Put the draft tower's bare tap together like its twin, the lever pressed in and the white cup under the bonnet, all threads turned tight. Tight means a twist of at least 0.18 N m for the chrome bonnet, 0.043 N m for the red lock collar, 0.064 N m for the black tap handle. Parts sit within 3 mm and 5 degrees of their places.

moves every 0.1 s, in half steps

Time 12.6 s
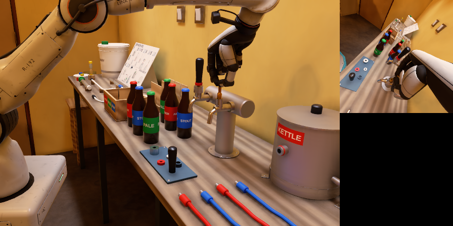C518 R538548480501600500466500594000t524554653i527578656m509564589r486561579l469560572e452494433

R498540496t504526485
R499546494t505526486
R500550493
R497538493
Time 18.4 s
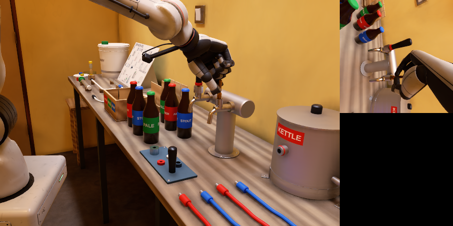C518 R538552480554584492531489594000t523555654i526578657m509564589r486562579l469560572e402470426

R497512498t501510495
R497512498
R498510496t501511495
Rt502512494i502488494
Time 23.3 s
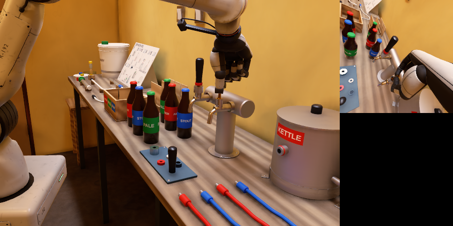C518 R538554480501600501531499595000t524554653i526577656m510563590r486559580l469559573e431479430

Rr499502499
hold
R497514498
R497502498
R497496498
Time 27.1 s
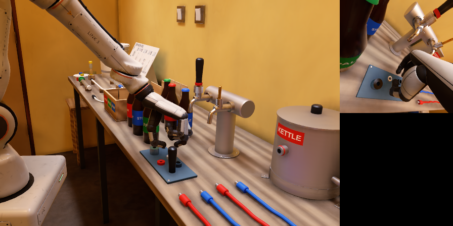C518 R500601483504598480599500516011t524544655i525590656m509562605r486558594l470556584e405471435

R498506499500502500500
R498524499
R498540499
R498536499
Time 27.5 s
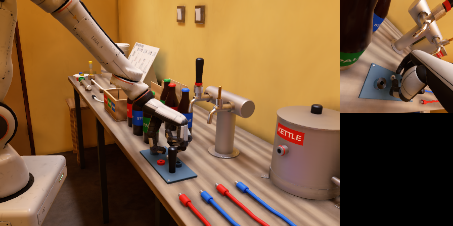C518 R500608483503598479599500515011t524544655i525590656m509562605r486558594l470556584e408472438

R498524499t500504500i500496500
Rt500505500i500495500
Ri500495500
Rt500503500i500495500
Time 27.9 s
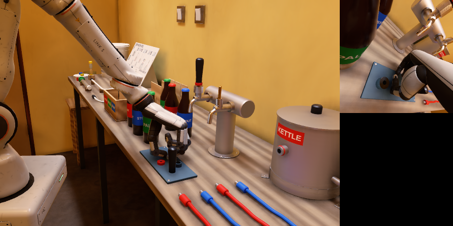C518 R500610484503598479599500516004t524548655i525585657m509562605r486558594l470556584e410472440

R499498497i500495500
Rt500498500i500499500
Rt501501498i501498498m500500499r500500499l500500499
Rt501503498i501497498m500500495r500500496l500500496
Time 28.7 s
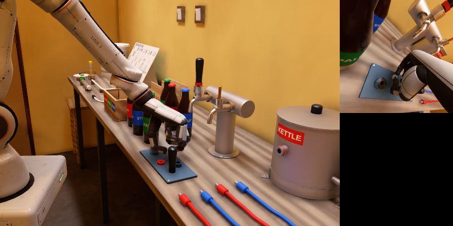C518 R500606483503598479599500516003t524548655i525583657m509562598r486557588l470557579e408472438

R501400498m500500496r500501496l500501497
R499382497m500500496r500501496l500501497
R498376499
R499376497m500501498r499501498l500501498
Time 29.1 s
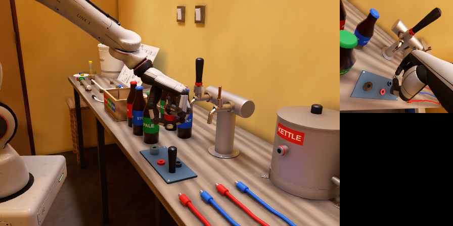C518 R500579484504598480599499516003t524548655i525583657m509562593r486558583l470558575e396469428

R504376498
R515376498r499502498
R539386494
R566402490
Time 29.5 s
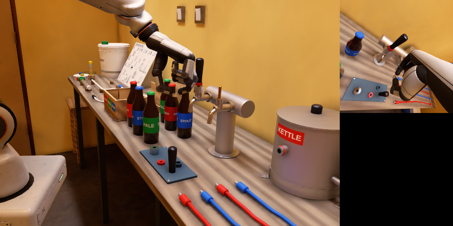C518 R506553483504598480599499516004t524548655i525583657m509563592r485560581l469559574e390469423

R590424489
R607444485
R612458484500500500500
R602468484
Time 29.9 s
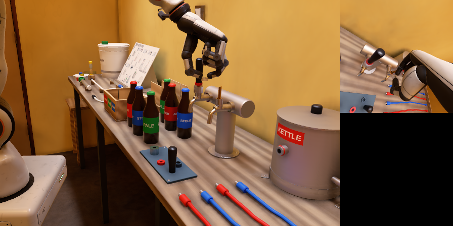C518 R529542480502598480599501516004t524548655i525583657m509563592r485560581l469559574e403470431

R576486489
R548502492
R521504497
R504500498
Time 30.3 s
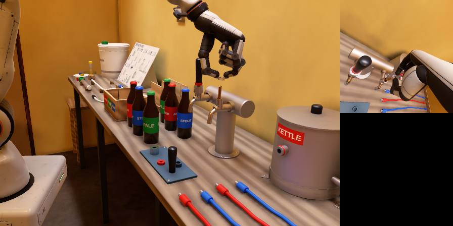C518 R538542479502598480599501516004t524548655i525583657m509563592r485560581l469559574e412472435

hold
hold
R497514498
R496526500501500498500
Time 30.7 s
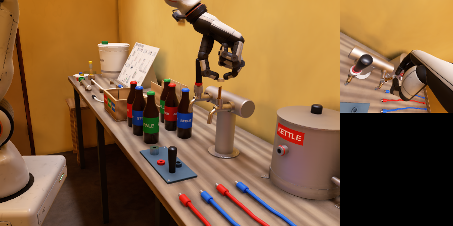C518 R538544479503598480599500516004t524548655i525583657m509563592r485560581l469559574e412472434

R496526500
R497516498
R498516496
R498516496507500500500
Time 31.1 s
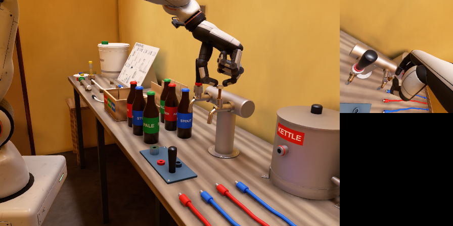C518 R538549479504598481599499516004t524548655i525583657m509563592r485560581l469559574e412472434

R499514494524500503500
R499512490536500506500
R499518490528500504500
R499526494
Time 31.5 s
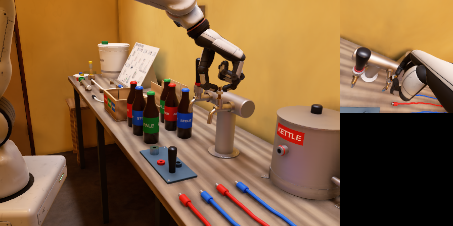C518 R538553479501600500599499516004t524548655i525583657m509563592r485560581l469559574e410471431

R498526496
R498518496t501503499i501497499
R498508499t500501500i500499500
R498502499502500501500t500499500i500501500
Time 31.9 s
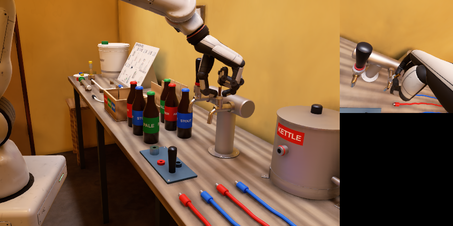C518 R538556479501600500599499516004t524548655i526582657m509563592r485560581l469559574e411471431

Rt500498500i500502500
Rt500497500i500503500
Rt500497500i499503500
Rt500495500i499506500m500500502r500499502l500499502
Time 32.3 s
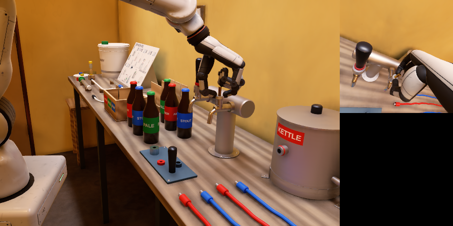C518 R538557479500600501599499516009t524545655i525586657m509563592r485560581l469559574e411472431

Rt500490500i499511500m500499507l501497504
Rt500490501i499511500m500500509r501496505l501497505
Rt500494500m499500508r500498508l501498505
Rm499500506l501498504
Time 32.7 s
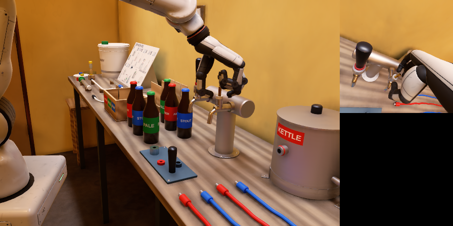C518 R538557479500600501599499516024t524535655i524598657m509562602r486557589l470555580e411472431

Rr500501505l501500502
Rm500500502r500500503l501500502
Rr500500503l500500502
R497490498500498500500l500500502
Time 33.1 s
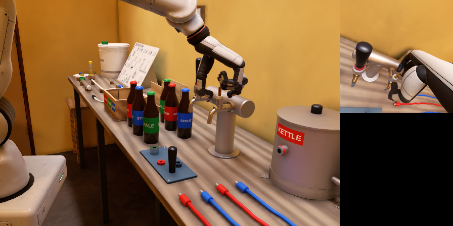C518 R538557479500600500599500516025t524534655i524598657m509562605r486557593l470555583e411472431

R497468498m500500501l500501502
R497440498500492500500
R494416498500476500500
R476424501500464500500
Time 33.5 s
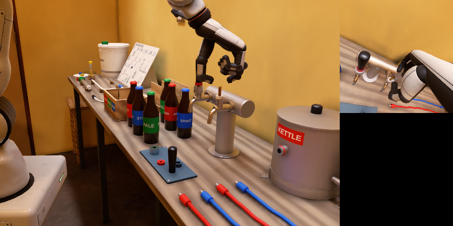C518 R537543479501600500596499528025t524534655i524598657m509562606r486557594l469555585e409471430

R436476507500460500500
R403530512500458500500
R390562513502460501500
R393570512502466501500
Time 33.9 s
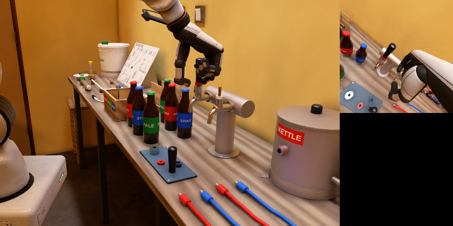C518 R517550482502600500583499555025t524534655i524598657m509562606r486557594l469555585e397469426

R393572512502468501500
R390574513501466503500
R390576513501464503500
R398582516501464503500
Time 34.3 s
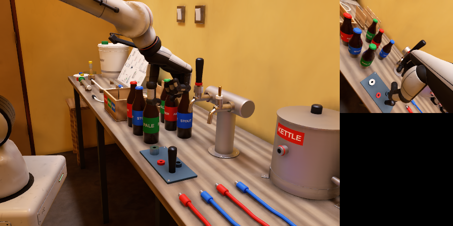C518 R494566485502600500566498575025t524534655i524598657m509562606r486557594l469555585e384469421

R417596518501462503500
R446608522500460504500
R482614524500462504500
R507612523502468504500
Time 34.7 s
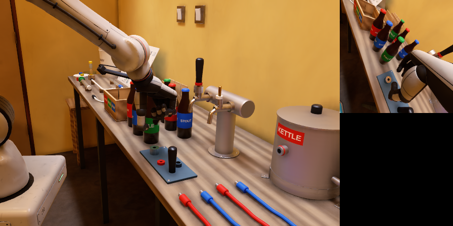C518 R485589490501600499543500591025t524534655i524598657m509562606r486557594l469555585e391469424

R519590519503476502500
R515558510502484501500
R507528504
R500508500
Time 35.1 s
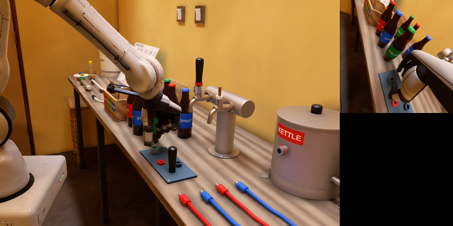C518 R488600493500600500533500594025t524534655i524598657m509562606r486557594l469556585e407471430

hold
hold
R499516497
R499534497
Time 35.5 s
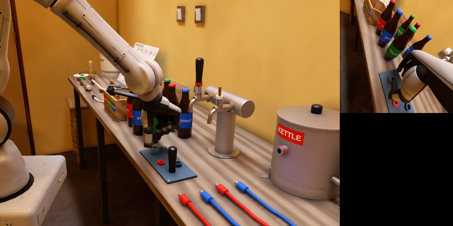C518 R488602493500600500534500594025t524534655i524598657m509562606r486557594l469556585e408471430

R498540499
R498534499
R498526499
R499518497t500504500i500497500
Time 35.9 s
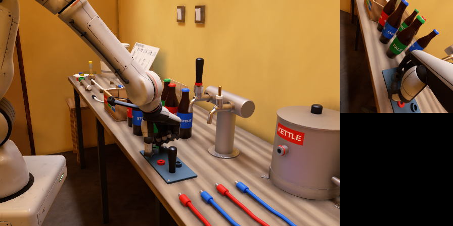C518 R488610493500600500534500594024t524535655i524598657m509562606r486557594l469556585e413472432

Rt500506500i500495500
R499500497501498498500i500495500
Ri500494500
Rt500502500i501494500
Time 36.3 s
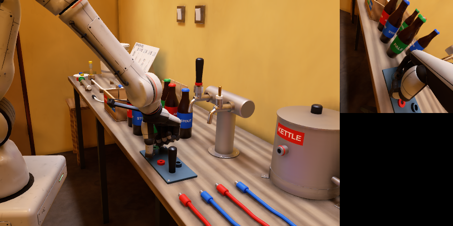C518 R488610492501600500533500594015t524540655i524592657m509562605r486557594l469556585e414472433

Ri501494500
Rt500498499i500499499
Rt500502498i500496497m500500498r500500498l501500498
Rt501508497i501492496m500499495r500500496l501501496
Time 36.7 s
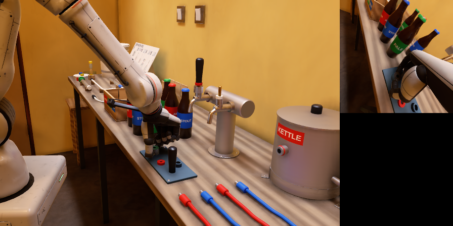C518 R488610492501600500533500594014t524540654i525589656m509562604r486557593l470556583e414472433

R498494499t501511496i502490496r500500496
R493472496500496500500m500500495r500500496l501501496
R486444491500492500500t501511496i502490496m500500495r500500496l501501497
R481414485500486500500t501511497m500500496r500500496l501501497
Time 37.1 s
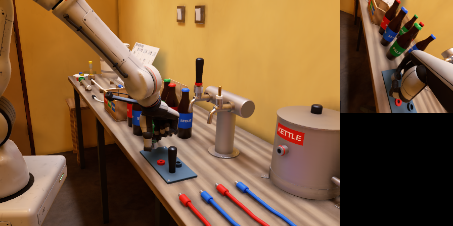C518 R486602492501600500529499596012t524542654i525588656m509561597r486557587l470557578e409471431

R477396481500480500500m500500496r500501496l500501497
R486386477499478502500i501489496m500500496r500501496l500500497
R503390476498476503500m500500496r500501496l500501497
R534396479498474503500m500501496r499501496l500501497
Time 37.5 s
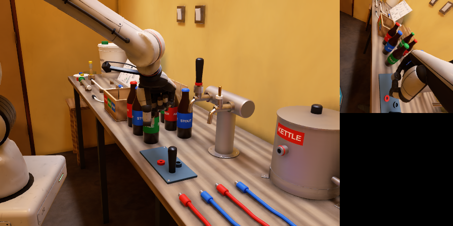C518 R485578487503600501511499599012t524542654i525588656m509561592r486558582l470558574e396469425

R563408483500476504500
R582422486500478504500m500502498r499502498l500501498
R596430487498478503500
R597436488499478502500
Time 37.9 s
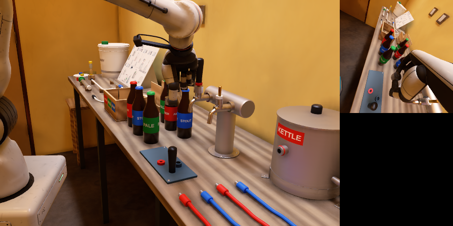C518 R504561484501600501494500600013t524542654i525588656m509564589r486560580l469560572e410471428

R597436488499478502500r500502499
R593438488500480500500
R587442489500482500500
R577446490500484500500
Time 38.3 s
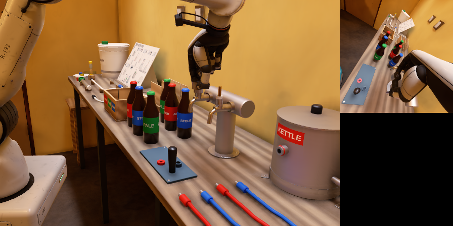C518 R523549482501600501479499598013t524542654i525588656m509564589r486561579l469560572e431479431

R569452492498486499500
R565458491498486499500
R552476493500486500500
R537496495500488500500
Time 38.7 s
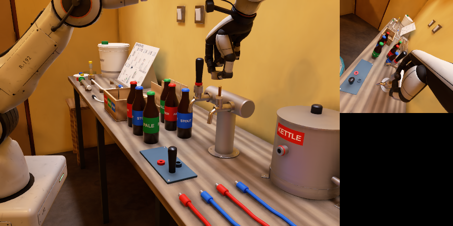C518 R536542481501600501469500595013t524542654i525588656m509564589r486561579l469560572e449491433

R518502497
R506500499
R498496499
hold
R498500499
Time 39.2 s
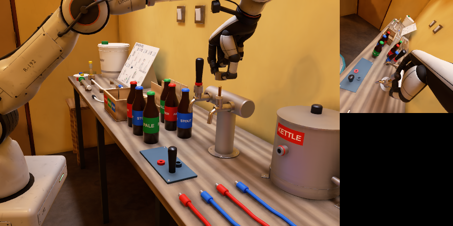C518 R538542480501600500467500595013t524542654i525588656m509564589r486561579l469560572e453495434

R500510500
R500522500500498500500
R498522499
R498518499
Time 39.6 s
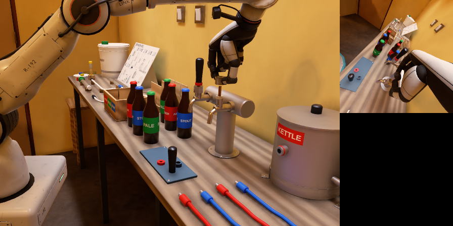C518 R538546481501600500467500594013t524542654i525588656m509564589r486561579l469560572e453495434

R498514499
R498516499
R497524498
R497530498
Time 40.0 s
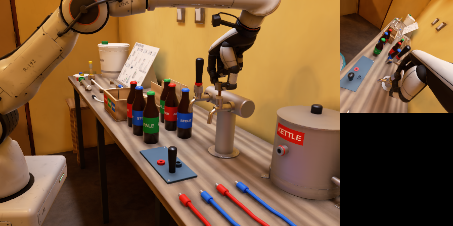C518 R538551481501600500467500594013t524542654i525588656m509564589r486561579l469560572e452494434

R499530497
R499526497
R498520499
R497514498
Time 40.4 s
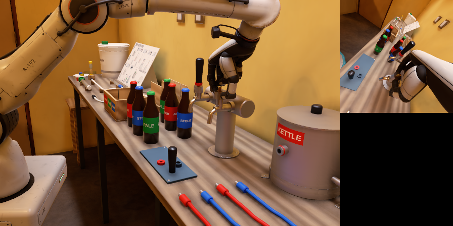C518 R538557481500600500467500594013t524542654i525588656m509564589r486561579l469560572e452494434

R498506499
R498500499
hold
hold
R499500497500532500500
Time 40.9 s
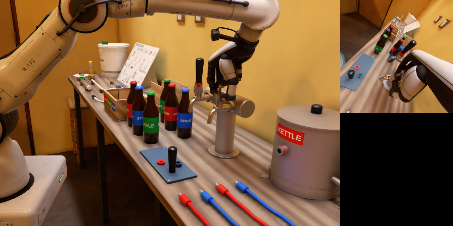C518 R538558481501600500467500594013t524542654i525588656m509564589r486561579l469560572e452494434

R500500496500564500500
R499500494501580498500
R499500494501586498500
R499500494502584497500
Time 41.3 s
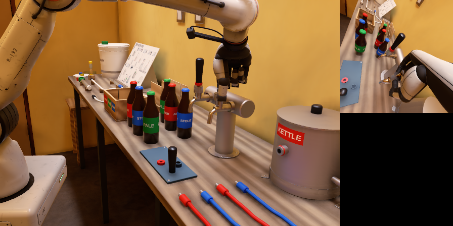C518 R539558480499600500522500597013t524541654i525588656m509564589r486561579l469560572e436481430

R499500494500578496500
R496500495499574497500
R496500495499566497500
R498500496499560497500
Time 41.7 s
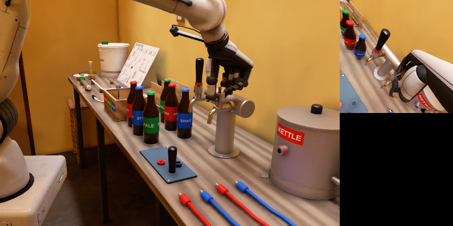C518 R538558480499600501570500571013t524542654i525588656m509564589r486561579l469560572e420474430

R498500496498554496500
R498500496497548498500
R497500498498546499500
R495502497498546499500
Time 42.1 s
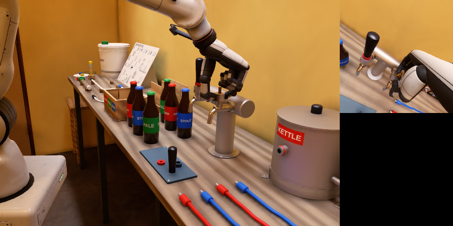C518 R538558479500600501592500539013t524541654i525588656m509564589r486561579l469560572e413472431

R495500497498546499500
R497502498498548499500
R497502498498552499500
R495500497497554501500
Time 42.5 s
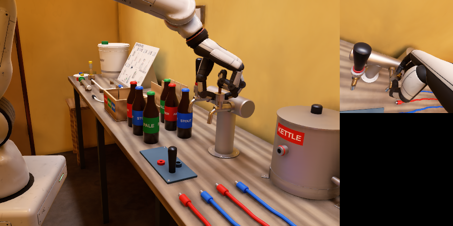C518 R538558479501600502600499503013t524542654i525588656m509564589r486561579l469560572e411472432

R495500497497564501500
R497502498497574501500
R496500500497580501500
R496500500499586502500
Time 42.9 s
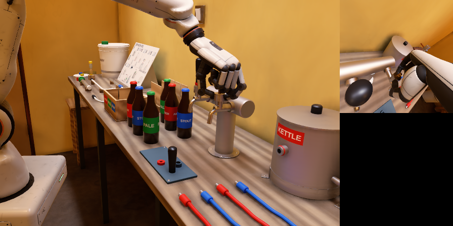C518 R537558479501600502587500451013t524541654i525588656m509564589r486561579l469560572e417474439

R496502500499590502500
R496502500498588503500
R496500500498584503500
R496502502498580503500
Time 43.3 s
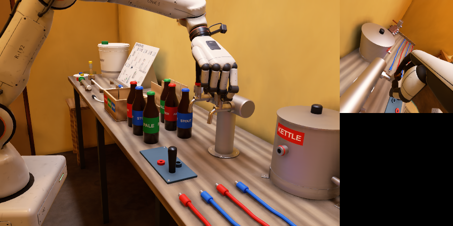C518 R537558479502600501539500408013t524541655i525588656m509564589r486561579l469560572e432483450

R497502501500570504500t502509497i502492497
R497500501500544504500t501503499i501497499
Rt500499500i500501500
R497498498t500499500
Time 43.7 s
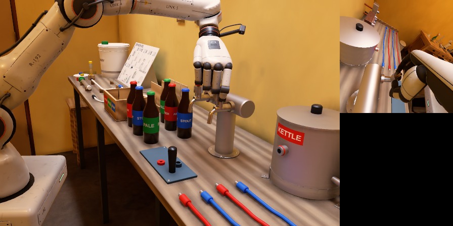C518 R536559480501600500505500400015t524540655i525589657m509564589r486561579l469560572e442492456

R497498498502496501500t500498500i499501500
R499498497502472501500t500498500i499502500
R499496497500444500500t500495500i499506499m500500502r500499501l500499501
R498496496500428500500i499506500m500499508r500498506l501498505
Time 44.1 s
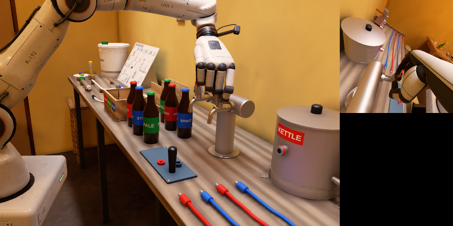C518 R537559479500600500520500402018t524538655i524591657m509564589r486561579l469560572e436487453

R499496497500422500500t500499500m500497510r500498505l500498504
R500496496501418498500m500499510r500498509l501498507
R499496497502412497500m500500507r500500506
R499496497502412497500m500501505r500501505l500500504
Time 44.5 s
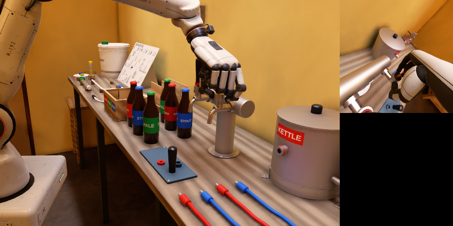C518 R537559479499600500578500437022t524536655i524596657m509562602r486558589l469556580e421476442

R499496497502418497500t500501500m500500503r500500503l500500502
R499496497504422498500r500498504l501500502
R499494497503428499500r500499502l501500502
R502494497501440498500r500499501l501500502
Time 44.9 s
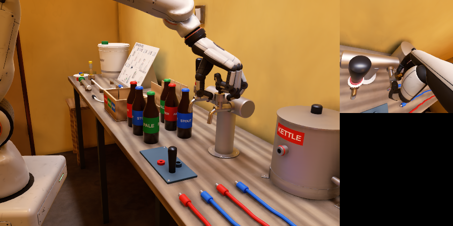C518 R537559479499600500600501492021t524537655i524597657m509562605r486557593l470556583e413472434

R501496498502446497500l500499502
R501496498504450498500
R500496496503452499500
R501498498503454499500
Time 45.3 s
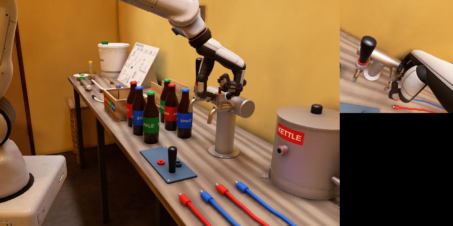C518 R538558479500600499595500531021t524537655i524597657m509562605r486557594l469555585e412472431

R501498498503454499500l501500500
R501496498503452499500
R500496500503448499500
R500498500502446501500
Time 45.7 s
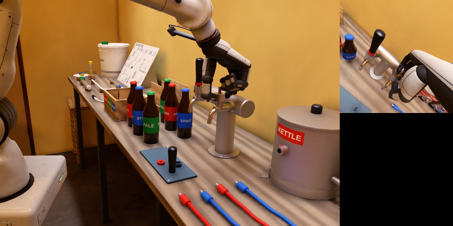C518 R538558479501600499578500563021t524537655i524597657m509562605r486557594l470555585e417473430

R500498500502444501500
R500498500502438501500
R500498500502428501500
R499498502503420502500
